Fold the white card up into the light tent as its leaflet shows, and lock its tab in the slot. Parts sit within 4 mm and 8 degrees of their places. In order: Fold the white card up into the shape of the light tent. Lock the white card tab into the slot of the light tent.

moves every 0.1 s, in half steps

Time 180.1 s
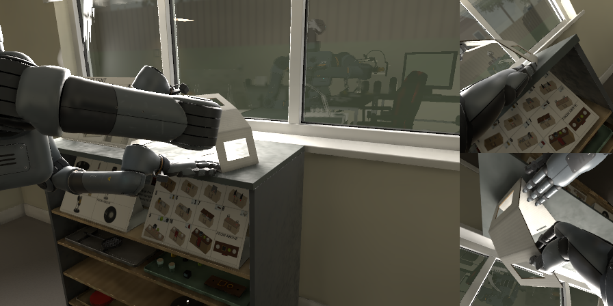C516 R478544520561501580490599507000t517536622i524551624m506548623r487547621e486531402 L476599489531591527431541440028t558397574i533358596m506347601r478355597e364586496

R497514508470500478500 Lr500500499
R498512506470500478500 Lr500499499
R500510506468502478500 Li500503504r500501500
R500512504468502478500 Lr500501501
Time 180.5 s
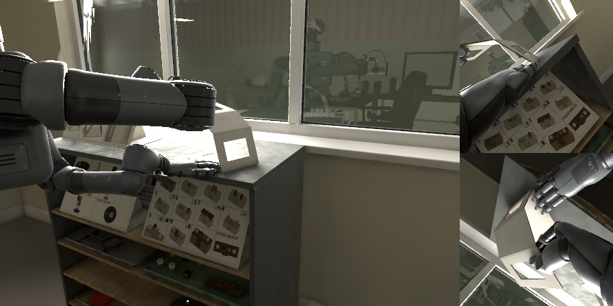C516 R477547520562508578507599484000t517536622i524551624m506548623r487547621e484524411 L476599489531591527432541440028t558397574i533357596m506347601r478356597e364586496

R500512504470500478500 Li500503503
R500514504471500480500e484466535 Lm500505506
R498514504471500480500
R498516504470500478500 Li500503504
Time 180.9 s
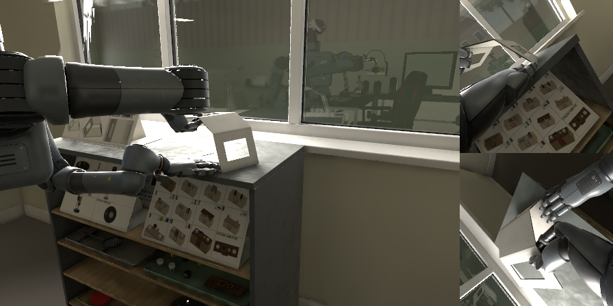C516 R477550521564515576522591464000t517536622i524551624m506548623r487547621e481518418 L476599489531591527432541440028t558397574i533357596m506347601r478355596e364586496

R500518504470500478500 Lm500505505
R498520504470500478500
R498522504470500478500
R498524504470500478500 Li500502503m500505506
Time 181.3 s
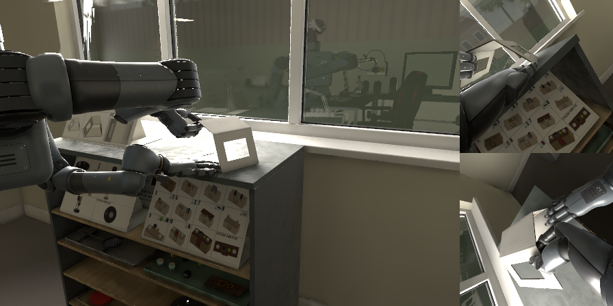C516 R477555521567520572536575445000t517536622i524551624m506548623r487547621e476515426 L476599489531591527432541440028t558397574i533357597m506347601r478355596e364586496

R498522504470500478500
R498522504470500478500 Li500502502
R498522504470500478500 Li500503503
R498520502470500478500 Li500502502m500506506
